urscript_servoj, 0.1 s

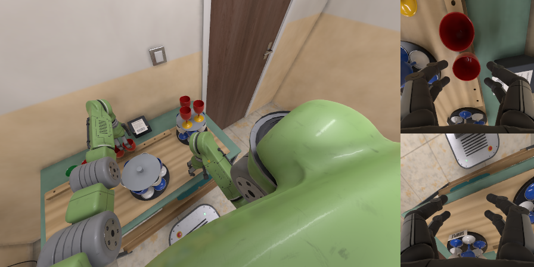R joints -3 -66 74 103 123 145 58, 283 -184 955, 0 1 -100, 38 93 0, 72, tips 18 -44 146, 18 44 147, -18 43 147, -18 -44 147. L joints -12 47 19 30 140 119 -43, 666 74 954, -1 0 -100, 97 -25 -1, 72, tips 18 44 147, 18 -44 147, -18 -44 147, -18 44 147. Torso joints 774. Base. Camera 92 -42 1610, 47 -33 -82, -57 -82 0
servoj([-0.0602, -1.1561, 1.2910, 1.8058, 2.1430, 2.5258, 1.0155]) # right
rq_move(109) # right
set_thumb([0.018, -0.044, 0.146]) # right
set_index([0.018, 0.044, 0.147]) # right
set_middle([-0.018, 0.043, 0.147]) # right
set_ring([-0.018, -0.044, 0.147]) # right
servoj([-0.2089, 0.8224, 0.3350, 0.5187, 2.4396, 2.0710, -0.7476]) # left
rq_move(110) # left
set_thumb([0.018, 0.044, 0.147]) # left
set_index([0.018, -0.044, 0.147]) # left
set_middle([-0.018, -0.044, 0.147]) # left
set_ring([-0.018, 0.044, 0.147]) # left
set_torso([0.774])
set_base([0.000, 0.000, 0.0000])

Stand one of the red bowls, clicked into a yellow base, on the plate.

servoj([-0.0600, -1.1206, 1.2556, 1.8291, 2.1010, 2.5787, 0.9732]) # right
set_middle([-0.018, 0.044, 0.147]) # right
set_ring([-0.018, -0.044, 0.146]) # right
servoj([-0.2087, 0.8107, 0.3645, 0.4961, 2.4471, 2.0583, -0.7407]) # left
rq_move(109) # left
set_thumb([0.019, 0.044, 0.147]) # left
set_index([0.018, -0.045, 0.147]) # left
set_torso([0.772])
set_base([0.000, 0.000, -0.0002])
